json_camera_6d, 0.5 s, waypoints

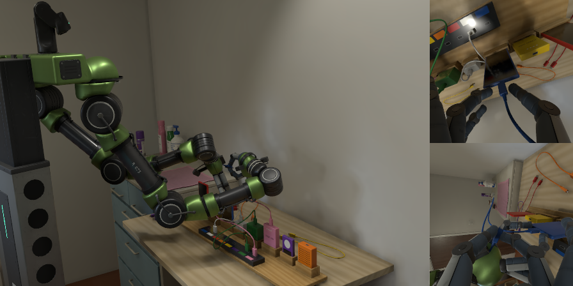R 67 91 1728, -43 13 89, 34 94 2, 46, tips 0 -14 149, 12 96 132, -12 3 144. L 41 174 1755, 39 84 38, -12 -37 92, 66, tips 0 21 146, 12 -104 128, -12 -22 146. Base. Camera 748, -5 -97 -23
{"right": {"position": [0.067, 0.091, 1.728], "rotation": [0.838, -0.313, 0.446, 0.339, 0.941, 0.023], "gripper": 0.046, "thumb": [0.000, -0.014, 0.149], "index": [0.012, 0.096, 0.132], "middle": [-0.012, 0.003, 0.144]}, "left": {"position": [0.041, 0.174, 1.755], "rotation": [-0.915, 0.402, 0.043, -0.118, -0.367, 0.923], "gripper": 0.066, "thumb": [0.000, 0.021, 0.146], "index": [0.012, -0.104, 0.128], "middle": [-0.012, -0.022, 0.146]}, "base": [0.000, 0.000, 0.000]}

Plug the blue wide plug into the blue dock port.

{"right": {"position": [0.092, 0.048, 1.692], "rotation": [0.958, -0.097, 0.270, 0.134, 0.984, -0.121], "gripper": 0.031, "thumb": [0.000, -0.003, 0.145], "index": [0.012, 0.097, 0.132], "middle": [-0.012, -0.013, 0.134]}, "left": {"position": [-0.026, 0.082, 1.718], "rotation": [-0.830, 0.549, 0.102, -0.199, -0.461, 0.865], "gripper": 0.067, "thumb": [0.000, 0.021, 0.146], "index": [0.012, -0.103, 0.128], "middle": [-0.012, -0.021, 0.146]}, "base": [0.000, 0.000, 0.000]}
